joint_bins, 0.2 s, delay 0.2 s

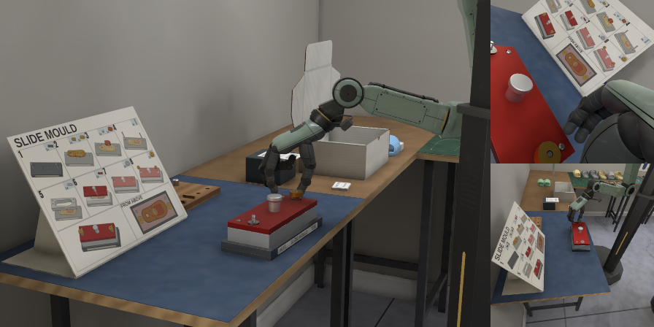R joints -56 -19 124 5 -65 -8, 256 333 88, 3 5 -100, 43 90 6, 44, tips 19 25 148, 31 88 150, 8 88 150, -13 48 80. Torso joints 760. Base. Camera -1152 1148 545, 87 -43 -24, -45 -89 0

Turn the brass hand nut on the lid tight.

134 131 127 146 116 98 99 128 128 128 128 128 128 128 128 128 128 128 128 128 128 128 128
